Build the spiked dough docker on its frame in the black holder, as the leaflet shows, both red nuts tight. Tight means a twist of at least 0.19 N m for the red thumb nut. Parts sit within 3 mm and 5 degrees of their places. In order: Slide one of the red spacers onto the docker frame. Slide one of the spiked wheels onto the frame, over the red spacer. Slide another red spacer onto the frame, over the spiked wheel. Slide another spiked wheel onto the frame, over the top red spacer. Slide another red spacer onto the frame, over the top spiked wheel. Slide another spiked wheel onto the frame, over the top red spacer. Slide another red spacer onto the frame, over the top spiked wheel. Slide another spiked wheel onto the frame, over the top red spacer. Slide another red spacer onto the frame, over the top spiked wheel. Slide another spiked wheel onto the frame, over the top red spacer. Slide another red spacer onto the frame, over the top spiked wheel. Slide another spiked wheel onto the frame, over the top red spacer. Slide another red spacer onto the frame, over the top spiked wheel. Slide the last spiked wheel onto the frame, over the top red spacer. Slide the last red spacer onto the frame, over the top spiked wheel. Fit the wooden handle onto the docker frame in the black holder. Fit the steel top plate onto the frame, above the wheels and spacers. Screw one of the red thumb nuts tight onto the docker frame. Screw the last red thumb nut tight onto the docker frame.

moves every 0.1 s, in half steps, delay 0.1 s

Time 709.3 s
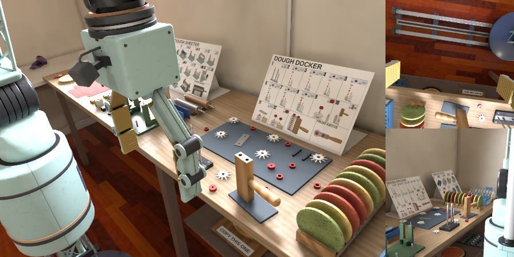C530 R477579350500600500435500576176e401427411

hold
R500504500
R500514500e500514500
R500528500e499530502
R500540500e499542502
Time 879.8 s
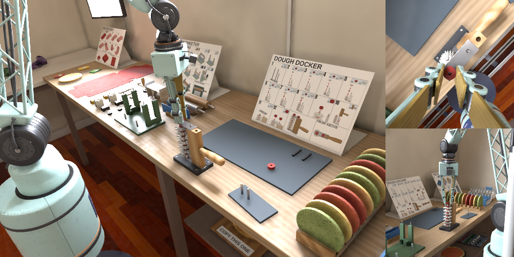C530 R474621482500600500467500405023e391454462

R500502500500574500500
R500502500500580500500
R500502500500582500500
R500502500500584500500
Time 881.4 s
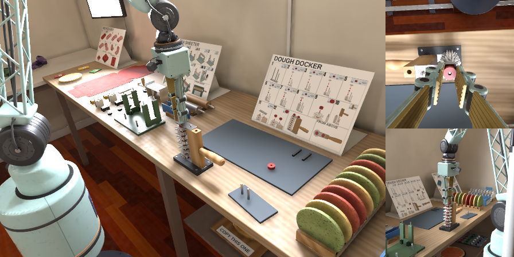C530 R474621482500600500458500591023e391454462

R497500501500582500500
R500500500500582500500
R500500500500584500500
R500500500502582501500
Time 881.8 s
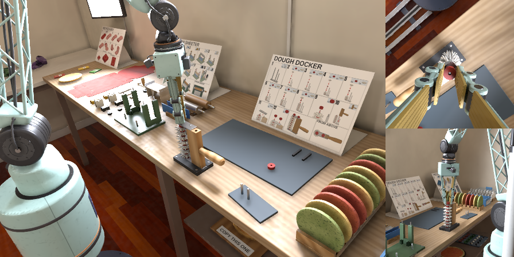C530 R474621482500600500518500598023e391454462

R499500502500582500500
R499500502500582500500
R499500502500582500500
R500500500502584501500
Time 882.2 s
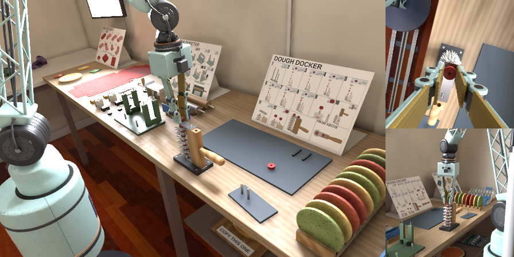C530 R474621482500600499572500569023e391454462

R500500500502584501500
R500500500502582501500
R499500502500582500500
R499500502500584500500
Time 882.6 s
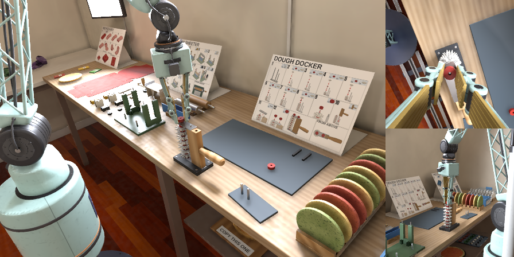C530 R474621482500600500599500514023e392454462

R499500502500582500500
R500500500500582500500
R500500500500582500500
R500500500500582500500
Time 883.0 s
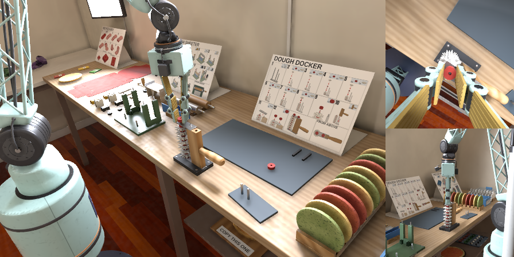C530 R474621482500600500589500454023e392454462

R499500502500578500500
R499500502500558500500
R500500500500534500510
R500500500500514500508
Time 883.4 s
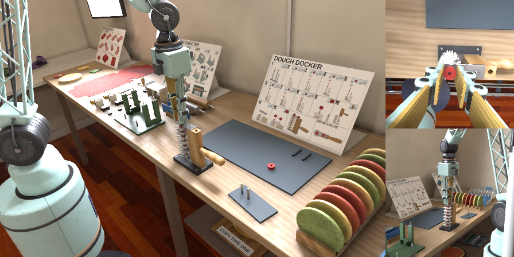C530 R474621482500600500552500414023e392454462

R500500500500504500500
hold
hold
hold
R500500500500466500500
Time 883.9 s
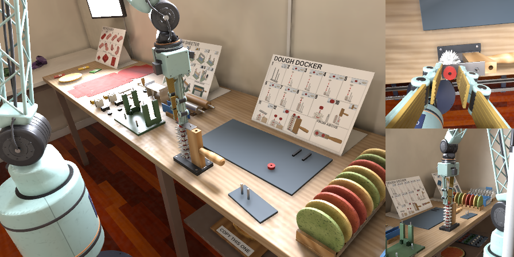C530 R474621482500600500546500411031e392454462

R500500500500432500500
R500500500500418500500
R500500500500418500500
R500500500500418500500
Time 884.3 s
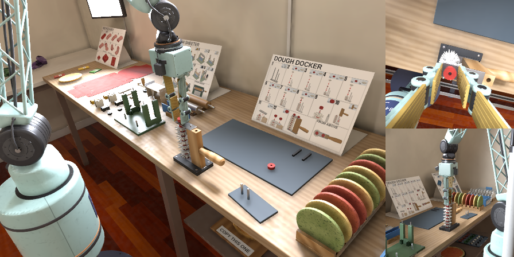C530 R474621482500600500577500436031e392454462

R500500500500418500500
R500500500502418501500
R500500500502420501500
R500500500500420500500
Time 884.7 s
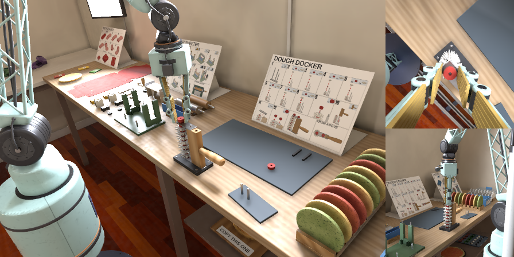C530 R474621482500600500600500493031e392454462

R500500500500418500500
R500500500500418500500
R500500500500420500500
R499500502500420500500
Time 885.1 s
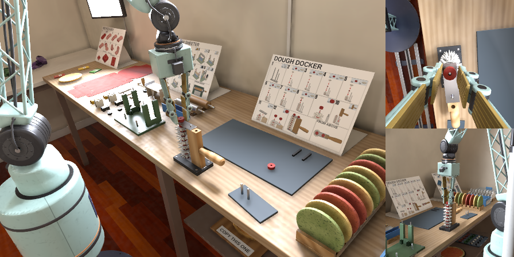C530 R474621482500600500586500551031e392454462

R500500500500418500500
R500500500500418500500
R500500500500420500500
R500500500500420500500
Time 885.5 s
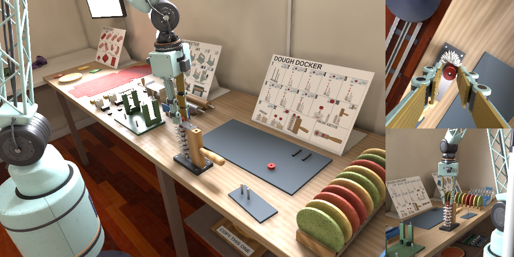C530 R474621482500600500541500591031e391454462

R500500500500418500500
R500500500500418500500
R500500500500420500500
R500500500500420500500
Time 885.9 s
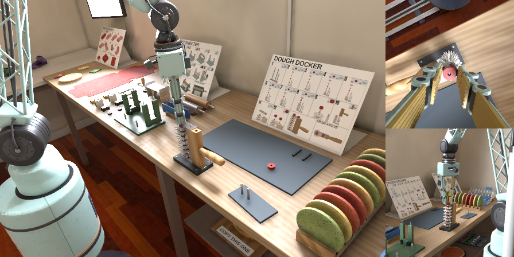C530 R474621482500600500481500598031e391454462

R500500500500418500500
R500500500500418500500
R500500500500420500500
R500500500500420500500
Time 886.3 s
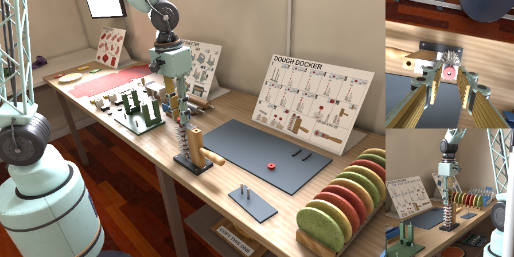C530 R474621482500600500428500569031e391454462

R501500498500418500500
R500500500500418500500
R500500500500420500500
R500500500500420500500
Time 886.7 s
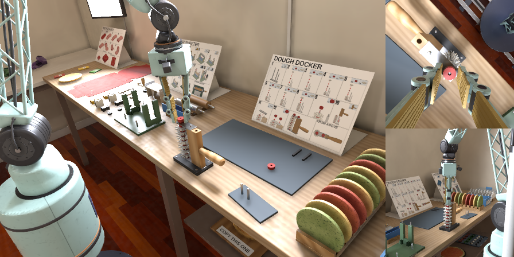C530 R474621482500600500401500515031e391454462

R500500500500418500500
R500500500500418500500
R500500500500418500500
R500500500500420500500
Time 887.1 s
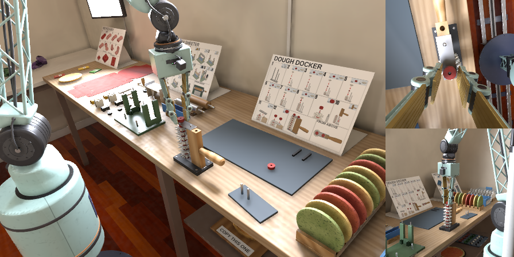C530 R474621482500600500411500455031e391454462

R500500500500420500500
R500500500500420500500
R500500500500424500500
R500500500500452500500
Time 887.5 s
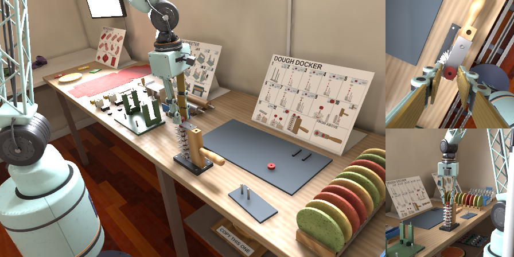C530 R474621482500600500452500412031e391454462

hold
hold
R500500500500500500482
hold
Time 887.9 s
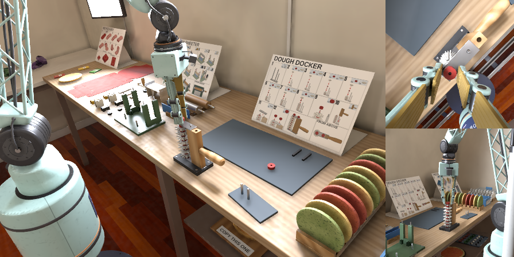C530 R474621482500600500472500404031e391454462

hold
hold
hold
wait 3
R500502500500518500500
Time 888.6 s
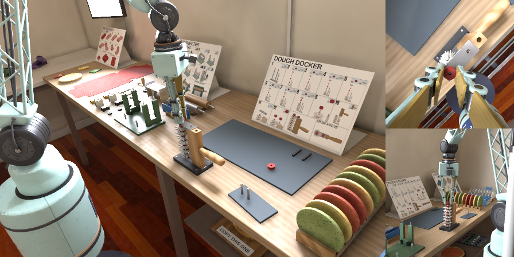C530 R474621482500600500472500404023e391454462

R500502500500536500500
R500502500500558500500
R500502500500574500500
R500502500500582500500
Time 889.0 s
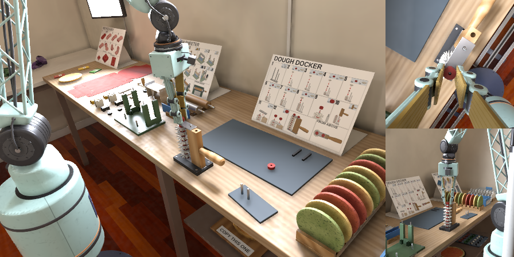C530 R474621482500600500449500414023e391454462

R500502500500582500500
R500502500500582500500
R500502500500584500500
R500502500500582500500
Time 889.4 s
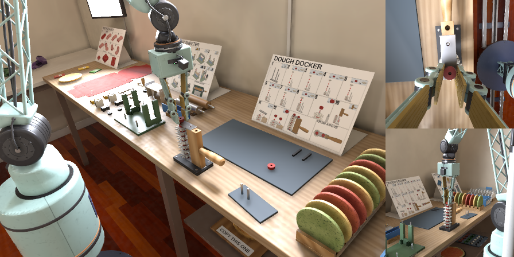C530 R474621482500600500409500459023e391454462

R500502500500582500500
R500502500500584500500
R500502500500582500500
R500502500500582500500
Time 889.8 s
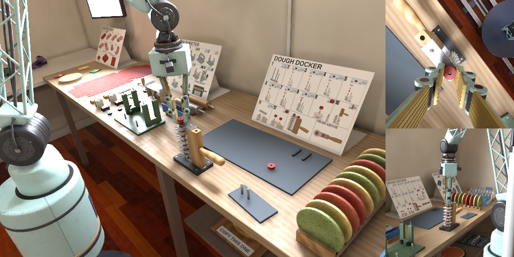C530 R474621482500600500402500520023e391454462

R500502500500582500500
R500502500500582500500
R498502499500584500500
R498502499500584500500
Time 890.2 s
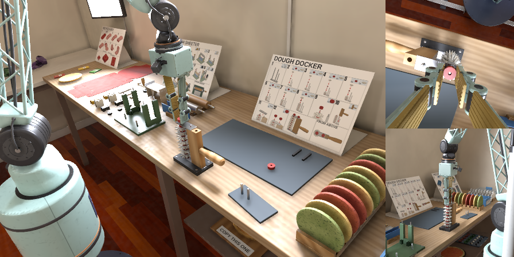C530 R474621482500600500432500573023e392454462

R500502500500582500500
R499502502500582500500
R499502502500582500500
R500502500500582500500
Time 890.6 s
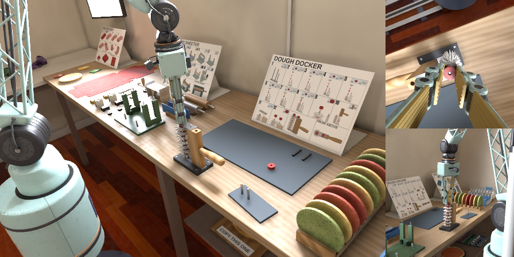C530 R474621482500600500488500599023e392454462

R500502500500582500500
R500502500500582500500
R497502501500582500500
R499502502500584500500
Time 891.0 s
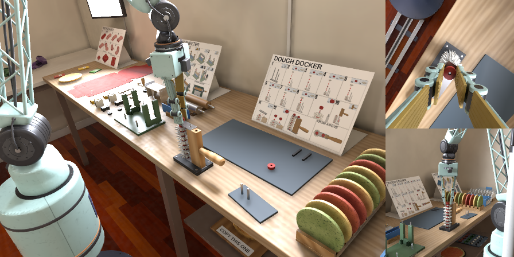C530 R474621482500600500547500588023e392454462

R499500502500582500500
R499500502500582500500
R500502500500582500500
R500500500500584500500
